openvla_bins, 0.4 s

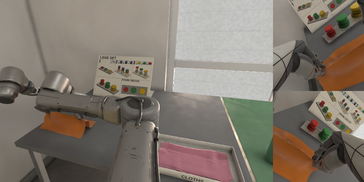R -265 118 738, 3 92 39, 30 -38 87, 0, tips 17 43 134, 26 56 135, 6 55 135, -11 46 62. L -440 96 789, 3 92 40, -30 39 -87, 0, tips 17 -43 136, 27 -56 136, 6 -56 136, -11 -46 62. Base. Camera 1338, -2 -92 -40

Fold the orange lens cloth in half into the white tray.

128 123 126 128 128 128 0 128 128 128 128 128 128 128 128 128 128 128 128 128 123 126 128 128 128 0 128 128 128 128 128 128 128 128 128 128 128 128 128 128 128
